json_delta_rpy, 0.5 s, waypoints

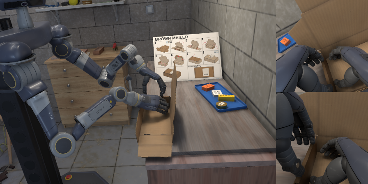R 571 11 861, 28 56 -78, 96 -22 19, 63, tips 18 7 124, 21 86 125, 4 85 125, -14 87 121, -28 88 109. L 555 42 919, -2 -26 -97, -100 -1 2, 63, tips 15 -8 125, 21 -85 126, 4 -86 126, -12 -86 122, -28 -88 109. Base. Camera 570 -968 1390, -8 91 -41, 99 5 -9

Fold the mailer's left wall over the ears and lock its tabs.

{"right": {"position": {"x": -1.0, "y": 7.8, "z": -0.6}, "rotation": {"roll": -0.8, "pitch": 0.6, "yaw": -2.2}, "grip": 0.71, "thumb": {"thumb_x": -17.3, "thumb_y": -5.5, "thumb_z": -2.0}, "index": {"index_x": -0.5, "index_y": 0.0, "index_z": 0.1}, "middle": {"middle_x": 0.0, "middle_y": 0.1, "middle_z": 0.0}, "ring": {"ring_x": 0.7, "ring_y": -2.8, "ring_z": 0.3}}, "left": {"position": {"x": -0.5, "y": -2.0, "z": -20.7}, "rotation": {"roll": 0.1, "pitch": 0.1, "yaw": 0.0}, "thumb": {"thumb_x": 0.3, "thumb_y": 0.1, "thumb_z": 0.0}, "index": {"index_x": 0.4, "index_y": 0.0, "index_z": -1.1}, "middle": {"middle_x": 0.0, "middle_y": -0.2, "middle_z": 0.0}, "ring": {"ring_x": 0.0, "ring_y": -0.3, "ring_z": 0.0}, "little": {"little_x": 0.2, "little_y": 0.6, "little_z": -0.1}}}
